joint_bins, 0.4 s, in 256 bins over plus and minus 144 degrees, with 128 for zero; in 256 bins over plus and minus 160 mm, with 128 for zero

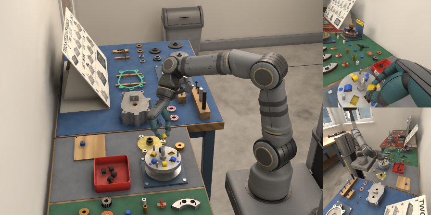R joints 58 5 19 106 44 78 -66, 390 -101 121, -19 42 -89, 92 40 -1, 7, tips 13 25 104, 13 50 105, 5 38 53. Torso joints 441. Base. Camera 547 993 979, -12 -82 -56, -99 15 -1

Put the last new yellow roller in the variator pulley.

128 134 128 129 128 131 126 0 128 125 129 127 131 129 128 128 129 128 128 128 128
